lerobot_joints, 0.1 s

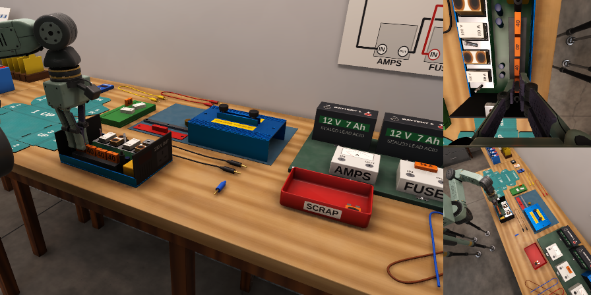R joints -88 99 65 140 63 97 33, 497 66 858, 0 -4 -100, -100 -1 0, 8. Torso joints 543. Base. Camera 9 -541 1209, 80 39 -45, 45 -89 3
{"j1.pos": -87.6, "j2.pos": 99.5, "j3.pos": 64.7, "j4.pos": 139.5, "j5.pos": 63.1, "j6.pos": 96.6, "j7.pos": 33.5, "grip.pos": 7, "t1.pos": 543.0, "forward.pos": 0.0, "left.pos": 0.0, "turn_left.pos": 0.0}

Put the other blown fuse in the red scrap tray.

{"j1.pos": -85.8, "j2.pos": 102.0, "j3.pos": 64.7, "j4.pos": 139.8, "j5.pos": 63.3, "j6.pos": 97.5, "j7.pos": 31.6, "grip.pos": 0, "t1.pos": 543.2, "forward.pos": 0.0, "left.pos": 0.1, "turn_left.pos": 0.0}
